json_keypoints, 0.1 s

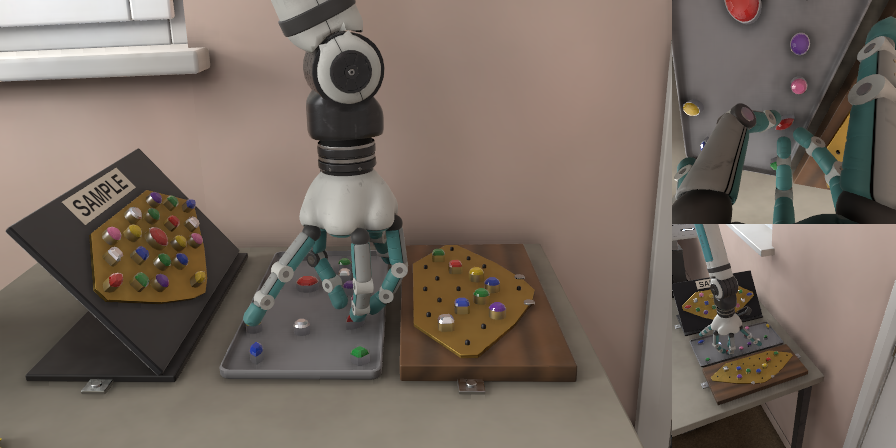R 556 130 773, 0 0 -100, 78 -63 0, 23, tips 0 -19 147, 109 -35 133, 11 16 147, -11 15 147, -113 -37 129. Base. Camera 598 -587 1100, -8 95 -31, 100 6 -5
{"arm": {"points": [555.4, 130.6, 892.9, 538.9, 143.4, 772.8, 572.2, 116.7, 772.9], "thumb": [0.0, -19.3, 146.6], "index": [109.0, -35.3, 132.8], "middle": [11.5, 15.8, 146.5], "ring": [-11.3, 15.5, 146.9], "little": [-112.6, -36.5, 129.2]}, "base": [0.0, 0.0, 0.000]}

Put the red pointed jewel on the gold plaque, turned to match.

{"arm": {"points": [555.6, 130.6, 881.7, 540.2, 142.6, 761.6, 571.6, 117.6, 761.8], "thumb": [0.0, -17.3, 146.6], "index": [112.8, -36.3, 129.0], "middle": [11.1, 15.6, 146.6], "ring": [-10.3, 13.5, 146.9], "little": [-112.4, -36.8, 129.4]}}
